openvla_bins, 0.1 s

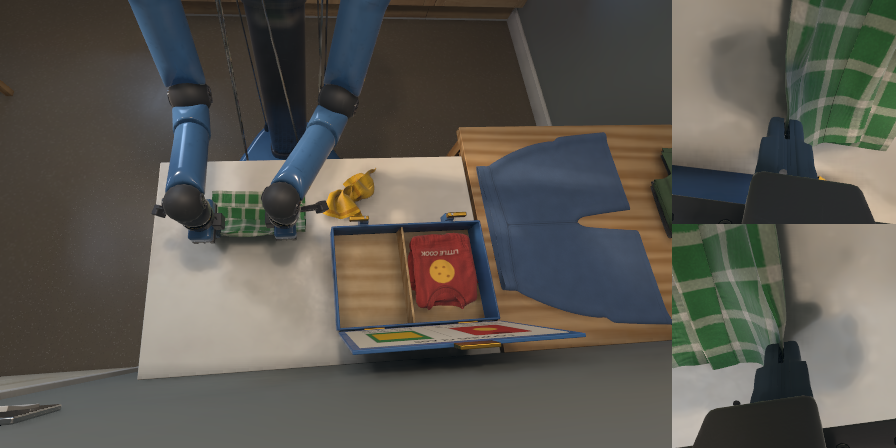R -316 22 883, -8 28 96, 4 96 -28, 2. L -127 16 900, -7 28 96, -6 -96 28, 2. Base. Camera 947, 7 -31 -95

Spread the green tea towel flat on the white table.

128 126 123 128 128 128 0 128 127 123 128 128 128 0 128 128 128
